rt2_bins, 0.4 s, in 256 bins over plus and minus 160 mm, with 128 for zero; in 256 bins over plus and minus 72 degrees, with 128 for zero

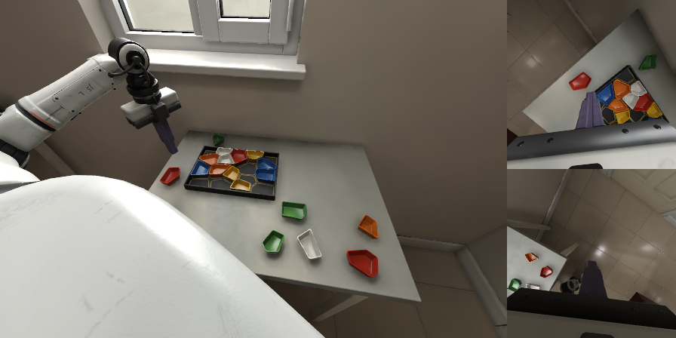R 430 -330 262, 0 0 -100, -59 -81 0, 0. L 321 540 128, 4 -2 -100, 100 0 4, 0. Base. Head 40 46. Camera 132 52 514, 53 45 -72, 64 -77 0

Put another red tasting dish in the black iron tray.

0 128 128 128 128 128 128 255 108 144 110 128 132 144 254 128 128 128 128 128
